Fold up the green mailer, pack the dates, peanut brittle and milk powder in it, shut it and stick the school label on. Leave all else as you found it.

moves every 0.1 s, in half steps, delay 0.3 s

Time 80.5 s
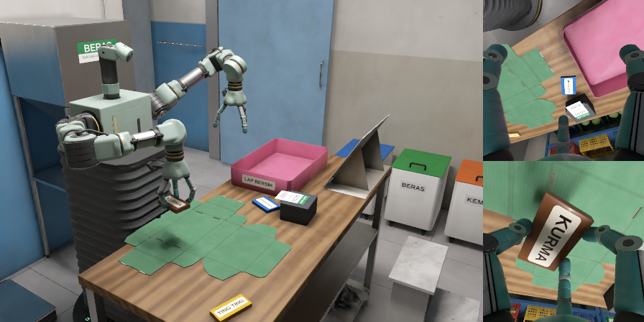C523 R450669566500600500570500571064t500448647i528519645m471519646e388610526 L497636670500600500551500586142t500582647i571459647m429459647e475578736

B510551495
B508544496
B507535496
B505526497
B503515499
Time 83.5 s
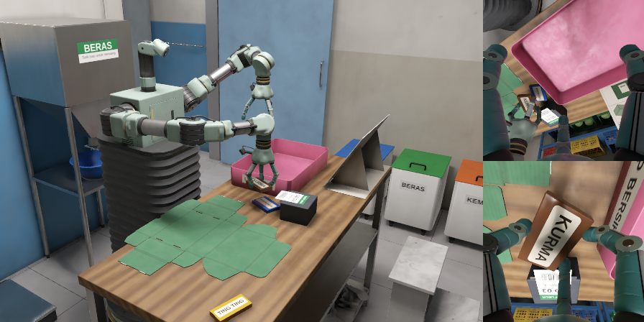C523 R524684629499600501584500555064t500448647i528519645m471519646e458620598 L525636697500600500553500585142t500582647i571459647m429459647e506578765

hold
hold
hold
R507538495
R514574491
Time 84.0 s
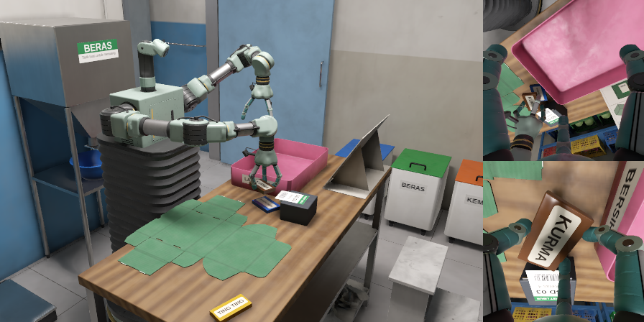C523 R526685629500600500584500555064t500448647i528519645m471519646e460622603 L524635697500600500553500585142t500582647i571459647m429459647e506578765

R513588488
R509568490t500515498i497495499m502495499
R505538491t500506500i500497500m498498500
Rt500501500i500502500m497501500
R506516487t500499500i501502500m495501500
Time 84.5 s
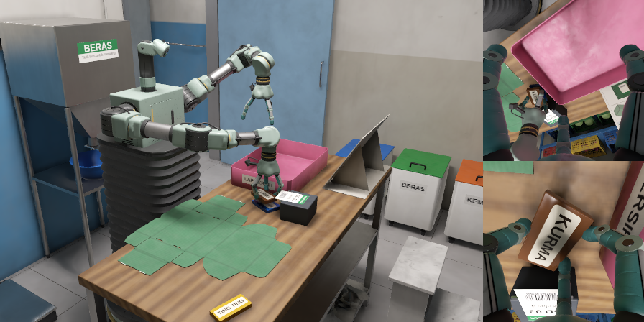C523 R528696629499600500584500555063t500447646i529517645m473518646e461628606 L524636697500600500553500585142t500582647i571459647m429459647e506578765

Rt500498500i502502500m493502500
Rt500497500i504502500m491504500
Rt500493500i516508501m475512500
Rt500493500m470515500
Rt500497500i512505500m466517498
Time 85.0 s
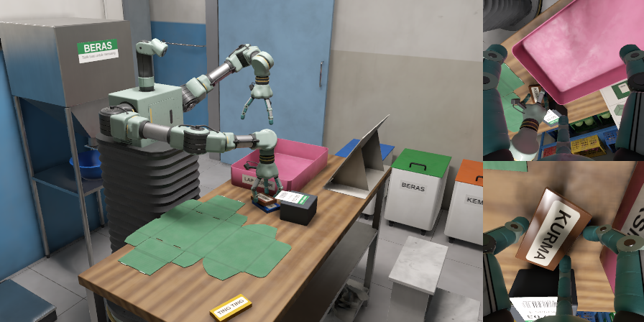C523 R528698629504600499584497555066t500443647i531520646m476517646e461631606 L524635697500600500553500585142t500582647i571459647m429459647e506578764

Rt500503500m468516496
Rt500506500m473511495
Rt500507500m494502499
Rm509495502
Rm514493503
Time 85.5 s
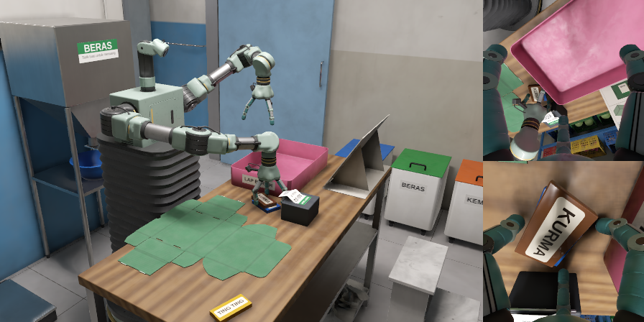C523 R530701627502600499583499555104t500440647i546527646m443532645e461632607 L525636697500600500553500585142t500582647i571459647m429459647e507578764

Rm511495502
hold
hold
hold
hold
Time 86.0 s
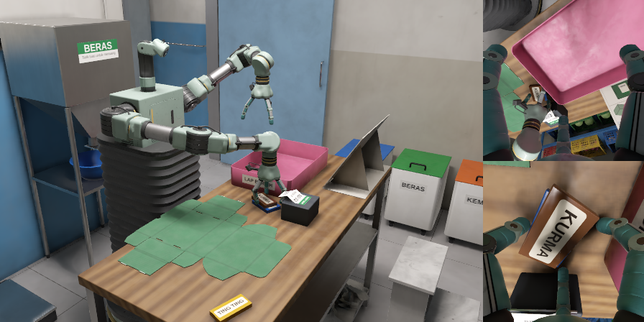C523 R529700628500600500584500555094t500445647i547527646m451528646e462632607 L524635697500600500553500585142t500582647i571459647m429459647e506578765

hold
hold
hold
hold
R494498498
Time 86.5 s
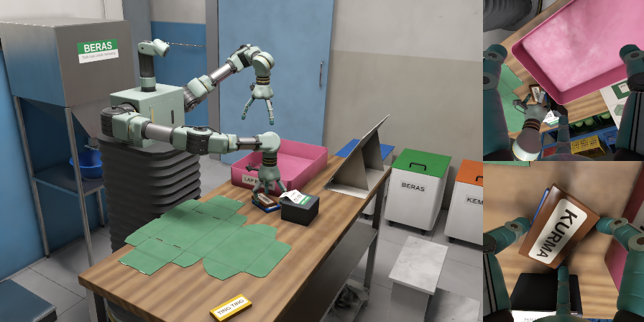C523 R529700627500600500584500555094t500445647i547527646m452528647e462632607 L525636697500600500553500585142t500582647i571459647m429459647e506578765

hold
hold
hold
R493464502
R490434502500498500500t500494500i506503500m495503500
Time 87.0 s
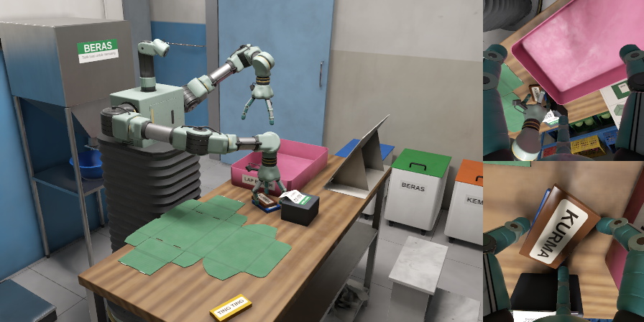C523 R529700627500600500584500555094t500445647i547527646m452528647e462632607 L525636697500600500553500585142t500582647i571459647m429459647e506578765

R479420500501486499500t500489500i510506500m491505500
R466432496500472500500
R456444493500460500500i505503500m495503500
R454446491500456500500
R455448490500456500500
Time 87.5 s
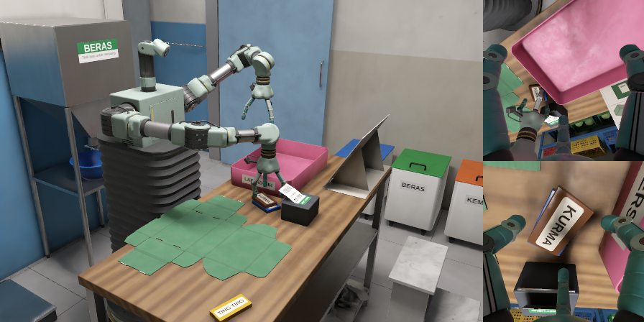C523 R527690627500600500581500559109t500437647i554531646m446531647e461626604 L525636697500600500553500585142t500582647i571459647m429459647e506578765

R457448491501456501500
R457448491501456501500
R457448491501456501500
R455448490500456500500
R457450491500460500500
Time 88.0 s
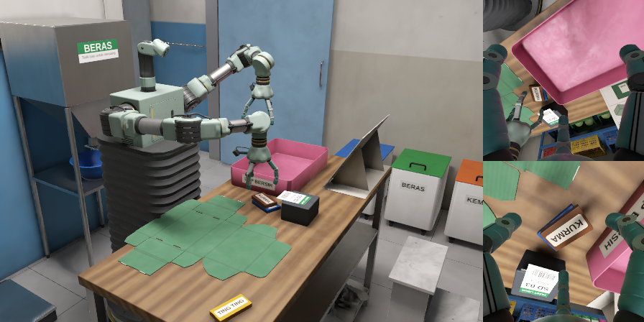C523 R518679626500600500557500582115t500434647i557533646m443533647e455617594 L525636697500600500553500585142t500582647i571459647m429459647e506578765

R468466493500472500500
hold
hold
hold
hold
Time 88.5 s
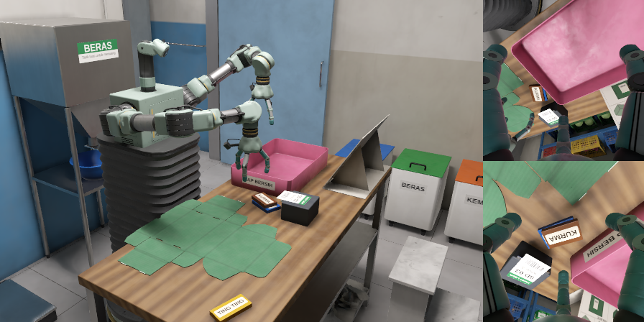C523 R510669624501600500530499595115t500434647i557533646m443533647e449608587 L524635697500600500553500585142t500582647i571459647m429459647e506578765

R497496500
B499498500
B497492500
B493482500
B489472500
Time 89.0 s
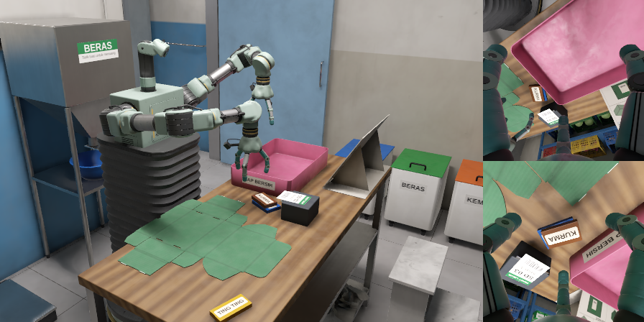C523 R510669624500600500530500595115t500434647i557533646m443533647e449608587 L525636697500600500553500585142t500582647i571459647m429459647e506578765

R488496492 B485463500
B482455501
B479448501
B477443500
B475439500
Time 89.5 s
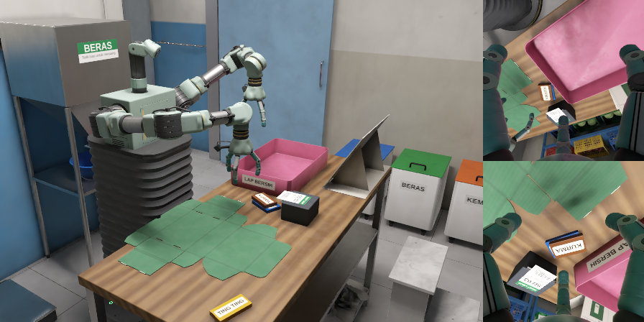C523 R499669615500600500530500595115t500434647i557533646m443533647e439608579 L513636689500600500553500585142t500582647i571459647m429459647e497578758

B474436501
B474434501
B474434500
B474436500
B475439500
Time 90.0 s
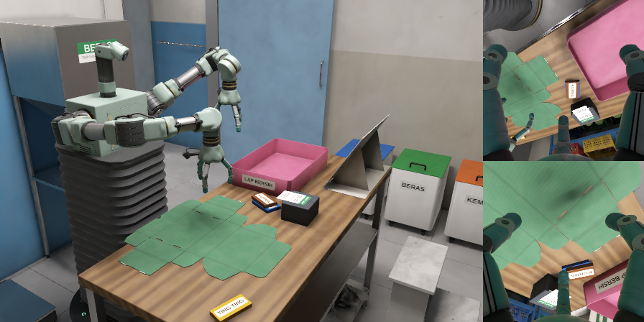C523 R472669596500600500530500595115t500434647i557533646m443533647e414608561 L486636670500600500553500585142t500582647i571459647m429459647e470578740

B478444500
B480450500
B483457500
B486465500
B490474501
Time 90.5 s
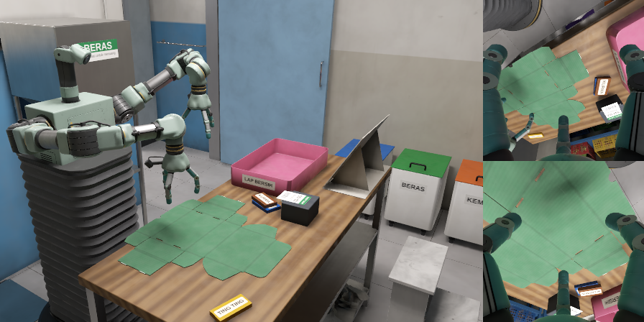C523 R446669578500600501530499595115t500434647i557533646m443533647e386608541 L460635651500600500553500585142t500582647i571459647m429459647e442578719

B493484501
B497493500
hold
hold
hold
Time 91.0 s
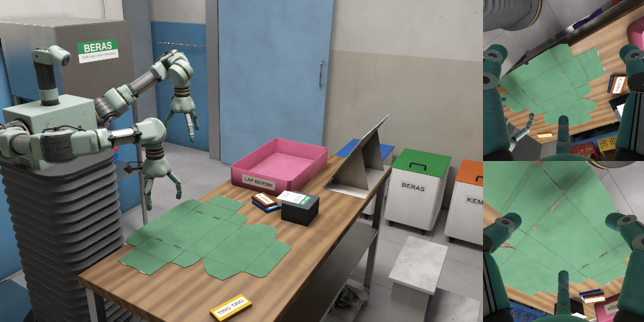C523 R431669566500600501530499596115t500434647i557533646m443533647e372608530 L445635640500600500553499585142t500582647i571459647m429459647e428578709

hold
hold
hold
hold
hold
